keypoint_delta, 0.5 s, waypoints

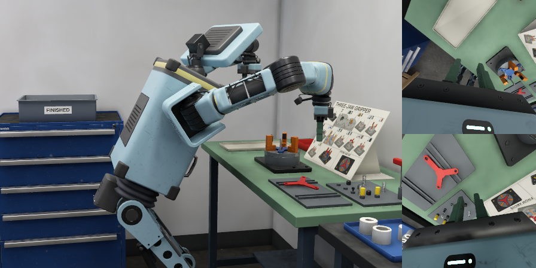R 443 314 1816, 0 100 1, 21 -1 98, 24. L 229 180 2367, 0 100 0, 69 0 -73, 38. Base. Camera 487, 0 17 99, 100 -1 0

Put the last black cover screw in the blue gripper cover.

R559500371473500519531500477 L500499501499501498500501499 B501500500
